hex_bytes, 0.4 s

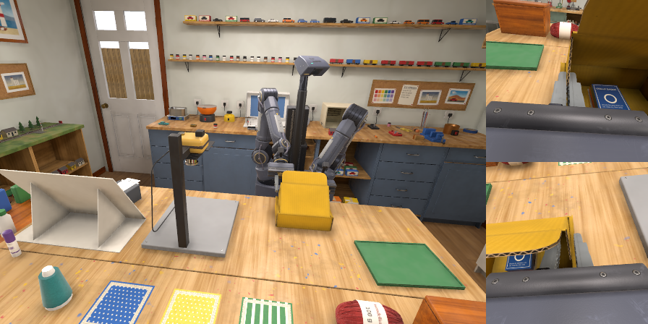R 172 506 913, -8 55 -83, -99 0 10, 20. L 365 540 892, -10 14 -98, -99 0 10, 2. Base. Camera 627, 1 39 92, 100 -3 0

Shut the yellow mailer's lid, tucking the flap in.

83082D6B481F7F775FD1F7FE7FE804800800800FFF800800800
